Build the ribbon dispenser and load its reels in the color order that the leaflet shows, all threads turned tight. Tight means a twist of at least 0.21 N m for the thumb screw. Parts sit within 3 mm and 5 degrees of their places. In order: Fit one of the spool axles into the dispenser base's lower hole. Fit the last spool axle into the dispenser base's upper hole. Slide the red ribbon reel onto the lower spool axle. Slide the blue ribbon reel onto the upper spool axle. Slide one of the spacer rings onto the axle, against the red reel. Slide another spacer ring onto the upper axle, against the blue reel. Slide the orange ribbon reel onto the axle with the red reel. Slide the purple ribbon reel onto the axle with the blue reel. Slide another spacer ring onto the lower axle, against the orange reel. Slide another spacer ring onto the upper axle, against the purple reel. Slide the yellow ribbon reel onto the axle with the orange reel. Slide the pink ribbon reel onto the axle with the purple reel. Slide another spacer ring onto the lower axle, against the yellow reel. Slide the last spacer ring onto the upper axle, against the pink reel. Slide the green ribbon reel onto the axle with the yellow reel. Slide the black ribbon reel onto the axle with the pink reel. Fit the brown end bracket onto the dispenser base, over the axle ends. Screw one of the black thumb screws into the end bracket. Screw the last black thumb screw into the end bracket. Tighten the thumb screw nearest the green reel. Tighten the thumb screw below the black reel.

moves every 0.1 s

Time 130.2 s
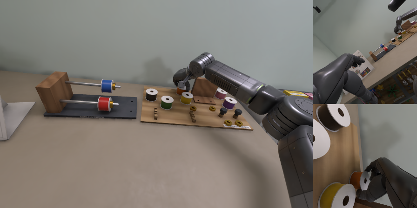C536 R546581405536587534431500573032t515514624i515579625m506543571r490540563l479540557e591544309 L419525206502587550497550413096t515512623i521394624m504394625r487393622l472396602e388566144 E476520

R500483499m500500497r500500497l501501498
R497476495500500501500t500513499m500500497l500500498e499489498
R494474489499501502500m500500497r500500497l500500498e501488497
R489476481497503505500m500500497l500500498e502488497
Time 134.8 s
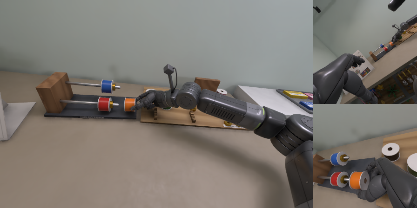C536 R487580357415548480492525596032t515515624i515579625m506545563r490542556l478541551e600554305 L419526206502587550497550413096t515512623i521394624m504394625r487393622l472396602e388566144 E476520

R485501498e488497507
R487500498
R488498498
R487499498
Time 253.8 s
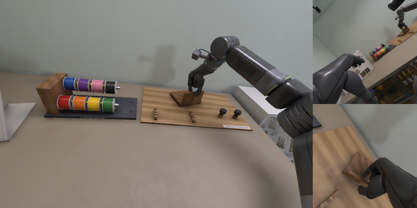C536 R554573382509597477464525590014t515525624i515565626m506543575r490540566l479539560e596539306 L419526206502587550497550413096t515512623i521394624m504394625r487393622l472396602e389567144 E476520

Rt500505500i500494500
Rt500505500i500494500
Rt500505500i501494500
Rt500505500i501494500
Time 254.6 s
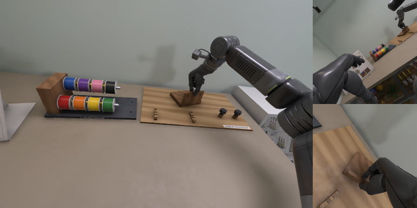C536 R553573382509597477464525590000t515535625i516556626m506543575r490540566l479539560e596539306 L419526206502587550497550413096t515512623i521394624m504394625r487393622l472396602e389567144 E476520

Rt501510496i502487495m500500497r500500498l500501498
Rt501516494i503481493r500500497l501500497
Rt502517493i504481492m500500497r500500497l501500497
R501499499i503482493m500500497r500500497l501501497
Rm500500497r500500497l501500497
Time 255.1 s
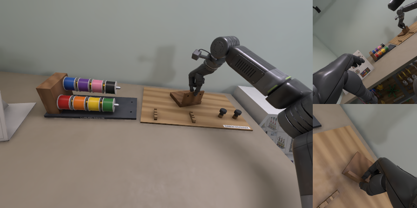C536 R554573382509597477464524590000t515535624i516554625m506544570r490540562l479539556e596539306 L419526206502587550497550413096t515512623i521394624m504394625r487393622l472396602e389567144 E476520

R500499501m500500497r500500497l500500498
R500499504m500500497r500500497l500500498
R500499507
R500499510i503484493m500500497r500501497l500501498
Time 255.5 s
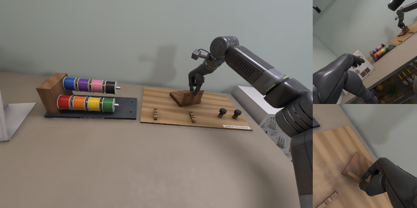C536 R554573383509597477464524590000t515534624i517552625m506544567r490540559l479540553e595539307 L419526206502587550497550413096t515512623i521394624m504394625r487393622l472396602e389567144 E476520

R499498513
R499498514e484495506
R499499513t502518494m500501498r500501499l500501499
R500499512
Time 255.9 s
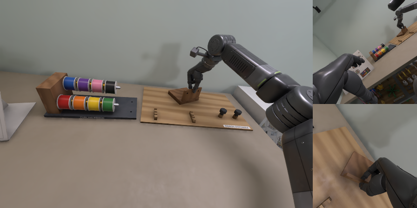C536 R553573388509597477464525590000t515534624i518552625m506544565r490541557l479541552e589537309 L419526206502587550497550413096t515512623i521394624m504394625r487393622l472396602e389567144 E476520

R500500509
R500500506t503519494r499501499
R501501502
R501501500501500500500
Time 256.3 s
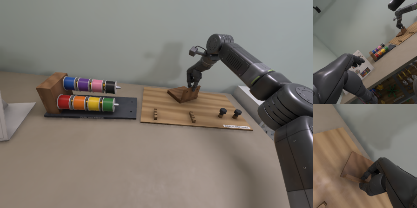C536 R553573392509597477464524590000t515534625i518552625m506545563r490542556l478541551e585537311 L419526206502587550497550413096t515512623i521394624m504394625r487393622l472396602e389567144 E476520

R502501498503500501500
R503501496505500502500
R504501493507500503500
R505501491509500504500
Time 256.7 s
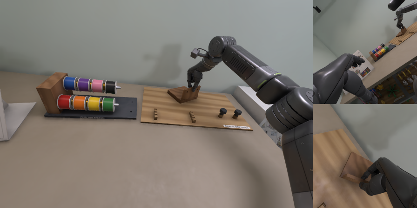C536 R554573391506598484463517591000t514535624i518553626m506545563r490542556l478541551e592539308 L419526206502587550497550413096t515512623i521394624m504394625r487393622l472396602e389567144 E476520

R505502489511500504500
R505503488512500505500
R505504487513500505500t505518493r500501500
R505505487513500506500
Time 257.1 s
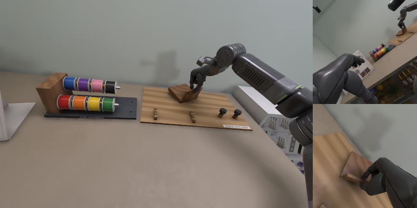C536 R555573388500600502463499593000t514536624i518553626m506545563r490543556l478541551e605543301 L419526206502587550497550413096t515512623i521394624m504394625r487393622l472396602e389567144 E476520

R505506487514500506500
R504507487514500506500
R504508487514500506500
R503509487514500506500
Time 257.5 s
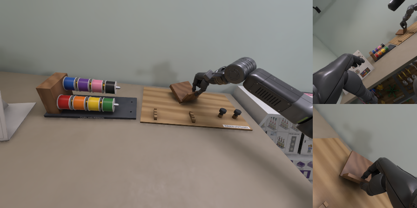C536 R557574385492597523464476590000t514536624i518553626m506545563r490543556l478541551e617548291 L419526206502587550497550413096t515512623i521394624m504394625r487393622l472396602e388567144 E476520

R503510488514499506500
R502510489513499506500
R502511490512500506500
R501511491512500505500
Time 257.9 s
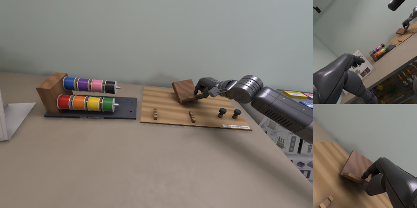C536 R558576381484590542467455583000t515536624i518553626m506545563r490543556l478541551e624552282 L419526206502587550497550413096t515512623i521394624m504394625r487393622l472396602e388567144 E476520

R501510493511500504500
R501509494508499504500t506518494
R500508495506499503500
R499507497504499502500
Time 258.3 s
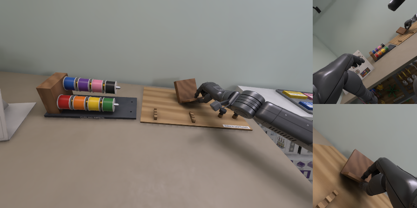C536 R559578379479582553469443576000t516535624i518553626m506545563r490543556l478541551e628554276 L419526206502587550497550413096t515512623i521394624m504394625r487393622l472396602e388567144 E476520

R499505498502500501500
hold
Ri501485494
hold
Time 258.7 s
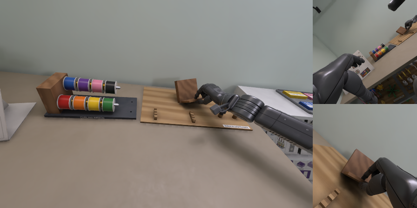C536 R559579379478580555470441575000t516535624i516553625m506545563r490543556l478541551e628554275 L419526206502587550497550413096t515512623i521394624m504394625r487393622l472396602e388567144 E476520

Rt503514495i502488495
R499501500t501505499i501496499
R498500500t501499500i501500500
Rt501499500i501501500
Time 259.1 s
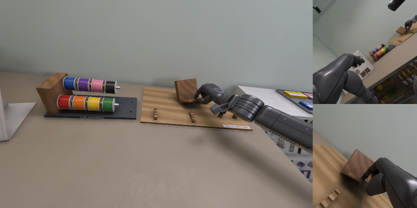C536 R558578379478581555470441575001t515533625i517554626m506545563r490543556l478541551e628554275 L419526206502587550497550413096t515512623i521394624m504394625r487393622l472396602e388567144 E476520

R499501499499499500500t501499500i500502500
R500502498499498500500t501498500i500502500
R501502497498498499500t500495500i499507500m500500502r500499501l500499501
R502502496497499498500t500491500i499514499m500499505r500500503l500499504
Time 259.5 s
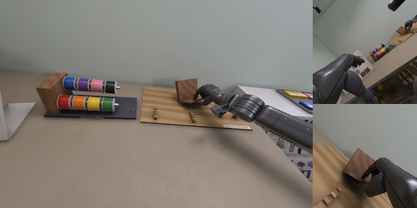C536 R558580378478582553468443575008t516529625i517560626m506544564r490542557l478541552e628554275 L419526206502587550497550413096t515512623i521394624m504394625r487393622l472396602e388567144 E476520

R502502496496499498500t499494500i498514499m500499504r500498505l500499503
R502503496495499498500i498508499m500498505r500499503l501499506
R503503496495499498500t499500500m500500506r500497504l501499504
R503503496495499498500m500500506r500498504l501499504
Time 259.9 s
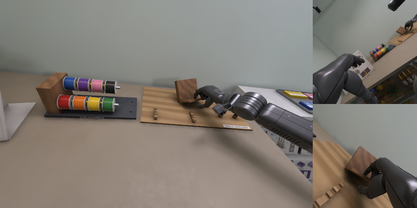C536 R560581376479586547465449579017t515525625i515571625m506543572r490540562l479539558e629554274 L419526206502587550497550413096t515512623i521394624m504394625r487393622l472396602e388567144 E476520

R503503496494498497500m500500502
R502503496493498497500i500498500m500501502r500500502
R502502497493498497500
R501502498494499497500i500497501r500501501
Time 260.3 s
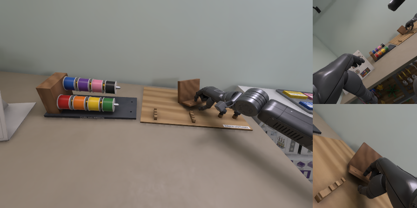C536 R561583374482591538461458582017t515525625i515570625m506544574r490539565l479539559e628554275 L419526206502587550497550413096t515512623i521394624m504394625r487393622l472396602e388567144 E476520

R501502498494499497500r500501501
R501502498493499497500i500498500
R501501498493498496500
R500501499495498497500
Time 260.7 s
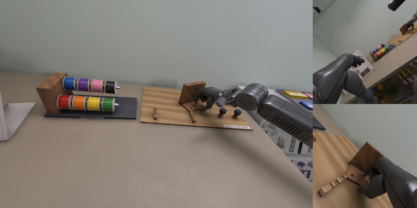C536 R561584373486595529458468585016t515525625i515568625m506544574r490540566l479539559e627553277 L419526206502587550497550413096t515512623i521394624m504394625r487393622l472396602e388567144 E476520

R500501499496498498500
R500501499496499498500
R501501500496499498500
R500500500497499498500
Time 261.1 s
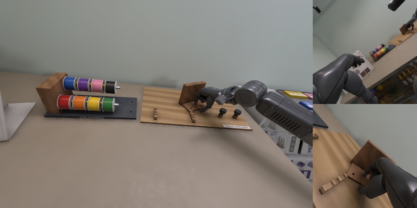C536 R561585373488596523455474585016t515525625i515568625m506544574r490540566l479539559e626553279 L419526206502587550497550413096t515512623i521394624m504394625r487393622l472396602e388567144 E476520

hold
hold
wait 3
R501500500
hold
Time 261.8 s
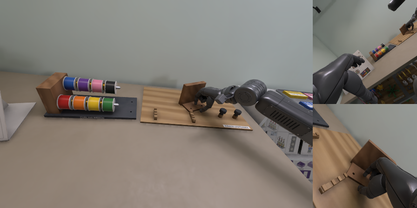C536 R561585373488597523455474585016t515525625i515568625m506544574r490540566l479539559e625553280 L419526206502587550497550413096t515512623i521394624m504394625r487393622l472396602e388567144 E476520

R500500500
hold
Rt500501499
R500498500t500498499i500502500
R501492498t500492499i500508500
R502484497t500486500i500513500
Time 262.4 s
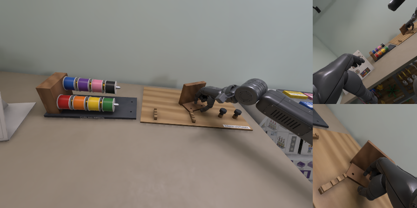C536 R562583373488597523455474585023t515520624i515573625m506544574r490540566l479539559e625553280 L419526206502587550497550413096t515512623i521394624m504394625r487393622l472396602e388567144 E476520

R503475495i500511500
R503468494
R503462493499500500500e499492502
R502461495497500499500e496489508
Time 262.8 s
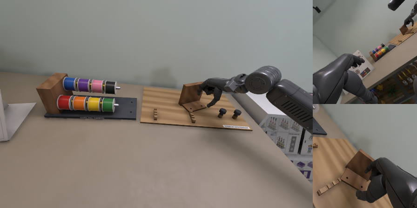C536 R563571371488597522455475586036t515511624i515582625m506544574r490540566l479539559e625552280 L419526206502587550497550413096t515512623i521394624m504394625r487393622l472396602e388567144 E476520

R500463500495500497500e489488516
R497471506493500496500e485486522
R492479514492500496500
R489485520492500496500
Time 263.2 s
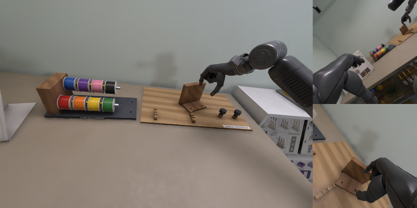C536 R561560374493599512454486588036t515511624i515582625m506544574r490540566l479539559e620546287 L419526206502587550497550413096t515512623i521394624m504394625r487393622l472396602e388567144 E476520

R486492526491501495500
R484496530491501495500
R484499529494500496500
R488500523497500497500
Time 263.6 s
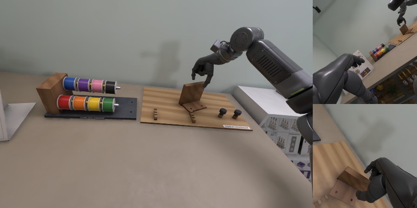C536 R555558385499600501454499589036t515511624i515582625m506544574r490540566l479539559e605539300 L419526206502587550497550413096t515512623i521394624m504394625r487393622l472396602e389567144 E476520

R494500512
hold
hold
R501498499500500500500
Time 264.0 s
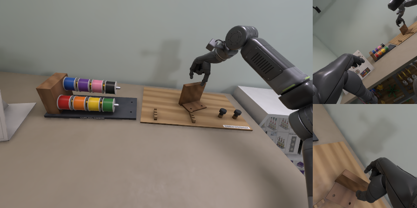C536 R554559387500600500454500589036t515511624i515582625m506544574r490540566l479539559e601539303 L419526206502587550497550413096t515512623i521394624m504394625r487393622l472396602e389567144 E476520

hold
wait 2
R501499499
hold
R502498499
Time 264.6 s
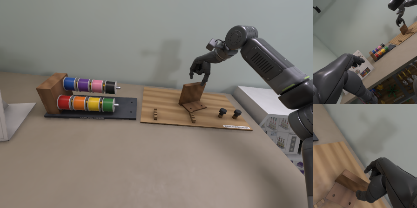C536 R554559387500600500454500589036t515511624i515582625m506544574r490540566l479539559e601538303 L419526206502587550497550413096t515512623i521394624m504394625r487393622l472396602e389567144 E476520

R501498499
hold
hold
R500504499t500507500i500494500
R500510498t500512500i500489500
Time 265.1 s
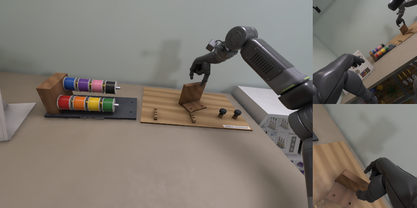C536 R554560387500600500454500589031t515515624i515578625m506544574r490540566l479539559e601539303 L419526206502587550497550413096t515512623i521394624m504394625r487393622l472396602e389567144 E476520

R500514499t500512500i500488500
R500513499t500510500i500488500
R500510499t500509500i501488500
R500506499t500509500i501490500
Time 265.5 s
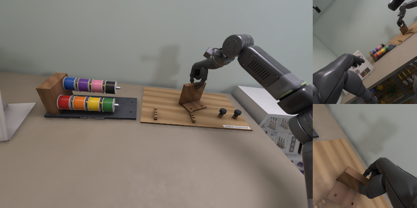C536 R554565387500600500454500589010t515528624i516563626m506544574r490540566l479539559e603541302 L419526206502587550497550413096t515512623i521394624m504394625r487393622l472396602e389567144 E476520

R500503499t500509500
R500500499t500500499i500497499e502497497
R501493499t501507497i501490496m500500498r500500498l500501499
R500486499t502515495i503482493m500500497r500500497l501500497
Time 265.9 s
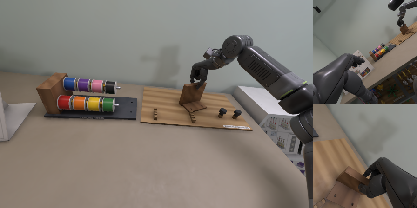C536 R554565387500600500454500589007t515529624i516560625m506544573r490540565l479539559e603540302 L419526206502587550497550413096t515512623i521394624m504394625r487393622l472396602e389567144 E476520

R498478498t502519493i503481492m500500497r500500497l501500497
R495474497t502521493i503481493m500500497r500500497l501500497
R488476495501498500500m500500497r500500497
R480481493500496500500m500500497r500500497l500500498
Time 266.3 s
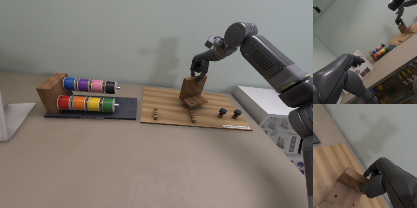C536 R551556386500600500452500588006t515530624i516559625m507544570r490540561l479539555e600537303 L419526206502587550497550413096t515512623i521394624m504394625r487393622l472396602e389567144 E476520

R472489491500493500500m500500497r500500497l500500498
R467493490500489500500
R465497489500485500500m500500497r500501498l500501498
R464499488500482500500e487497506
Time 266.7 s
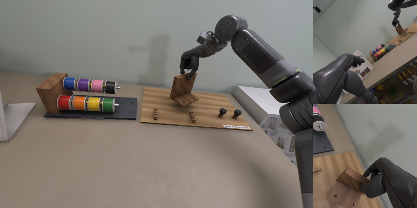C536 R537554382500600500438500578006t515530624i516559625m507544566r490540558l479540553e595536306 L419526206502587550497550413096t515512623i521394624m504394625r487393622l472396602e389567144 E476520

R464501488500480500500m500500497r500501498l500501498
R464501488500480500500
R465502489500481500500m500501497r500501499l500501499
R465502489500480500500
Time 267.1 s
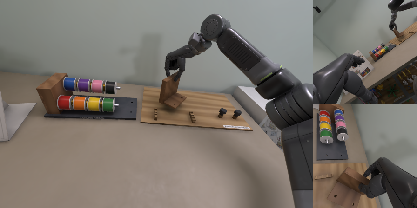C536 R524555378500600500420500560007t515530624i516559625m507545564r490541557l478541551e588536309 L419526206502587550497550413096t515512623i521394624m504394625r487393622l472396602e389567144 E476520

R465502489500480500500
R464502489500481501500r499502499
R464503489500481501500
R465503488500480500500e471499508
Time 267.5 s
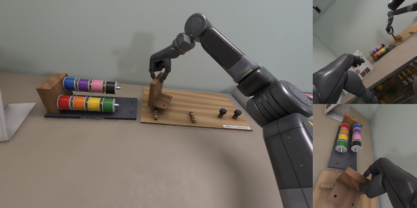C536 R507557374500600500405500532007t515530624i516559625m507546562r490543556l478541551e578537313 L419526206502587550497550413096t515512623i521394624m504394625r487393622l472396602e389567143 E476520

R465503488500480500500e469498507
R465502489500481500500e466499506
R465503489500481500500e463500505
R465503489500482500500
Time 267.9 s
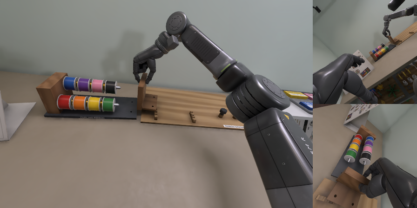C536 R492559369500600500400500505007t515530624i516559625m507546562r490543556l478541551e565537315 L419526206502587550497550413096t515512623i521394624m504394625r487393622l472396602e389567144 E476520

R465503488500485500500
R467503489500489500500
R472502491500494500500
R479501493500497500500
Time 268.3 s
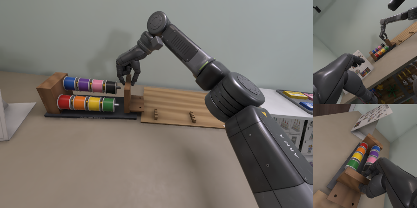C536 R479561365500600500400500491007t515530624i516559625m507546562r490543556l478541551e551537316 L419526206502587550497550413096t515512623i521394624m504394625r487393622l472396602e389567144 E476520

R490500496
hold
hold
hold
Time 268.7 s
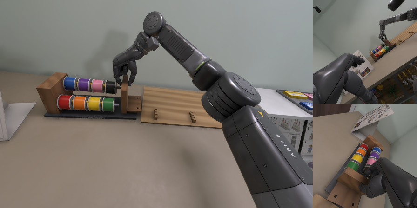C536 R477561365500600500400500490007t515530624i516559625m507546562r490543556l478541551e549537316 L419526206502587550497550413096t515512623i521394624m504394625r487393622l472396602e389567144 E476520

R501498499
R500499499
R498501498500501500500
R497503498500502500500
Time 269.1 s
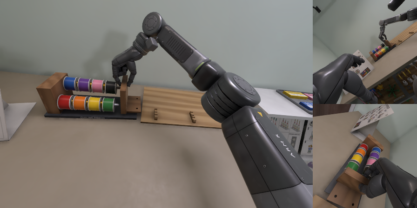C536 R476562365500600500400500491007t515530624i516559625m507546562r490543556l478541551e549537316 L419526206502587550497550413096t515512623i521394624m504394625r487393622l472396602e389567144 E476520

R497504499500502500500
R498504499
R499503499
R500501499
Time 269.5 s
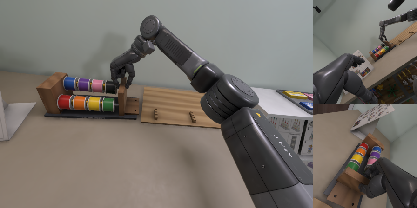C536 R475564365500600500400500493007t515530624i516559625m507546562r490543556l478541551e549538316 L419526206502587550497550413096t515512623i521394624m504394625r487393622l472396602e389567144 E476520

R501499499
hold
hold
R501499499500500499500t502516495i503486495
Rt501505499i501495499
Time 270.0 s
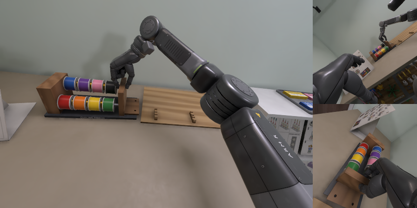C536 R475564364501600500400501493007t515530624i516560625m507546562r490543556l478541551e549539316 L419526206502587550497550413096t515512623i521394624m504394625r487393622l472396602e389567144 E476520

Rt500499500i500501500
R502499500t500499500i499501500
Rt500498500i499502500
R502498500t500498500i500502500
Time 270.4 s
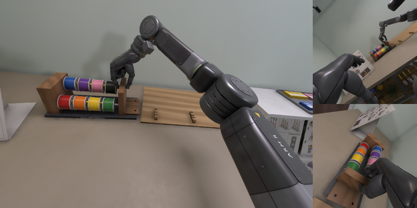C536 R475564365501600500400501493010t515528624i515562626m507546562r490543556l478541551e548538316 L419526206502587550497550413096t515512623i521394624m504394625r487393622l472396602e389567144 E476520

R505490499t500495500i500507500m500500502r500499501l500499501
R508481499499501501500t500490500i500512500m500497504r500499502l501498503
R511476500498505503500t500487500i500515500m500500505r500498506l501498505
R512479501496509504500t500491500m500498508r500499504e512491499
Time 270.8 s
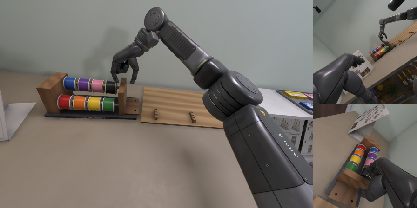C536 R478557365499600498400499497028t515517624i515577626m507544567r490541560l479539555e549536316 L419526206502587550497550413096t515512623i521394624m504394625r487393622l472396602e389567144 E476520

R513488502494513505500i500505500m499500506r500499507e521497500
R512497501493516506500m499500505r500499505l500500502
R512504501492517506500m500500503r500499503
R510505501493517506500m500500502r500500501l500500502
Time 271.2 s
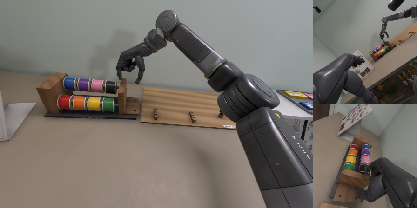C536 R482556365490599489402492520032t515514624i515579626m506543574r490540565l478539557e560537316 L419526206502587550497550413096t515512623i521394624m504394625r487393622l472396602e389567144 E476520

R509506501493517507500r500500501
R509506500493517507500l501500502
R509507500492517507500
R509507500492517507500
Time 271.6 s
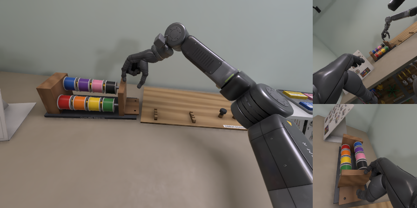C536 R484559365477596483411486544032t515514624i515579626m506543574r490540566l479539559e571542316 L419526206502587550497550413096t515512623i521394624m504394625r487393622l472396602e389567144 E476520

R509507500492517507500e526506495
R509507500493517506500
R508508500493517506500
R507509500492517506500
